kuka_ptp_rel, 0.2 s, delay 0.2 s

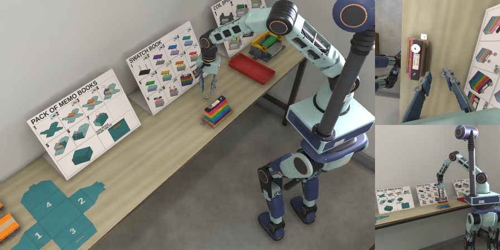R joints -58 45 -24 91 23 50 71, 435 365 109, -2 1 -100, 71 70 0, 38. Torso joints 384. Base. Camera -642 998 1292, 59 -29 -76, -45 -89 -1

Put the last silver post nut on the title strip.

PTP_REL {A1 2.42, A2 1.60, A3 1.88, A4 -1.23, A5 -1.37, A6 -1.01, A7 -6.88}
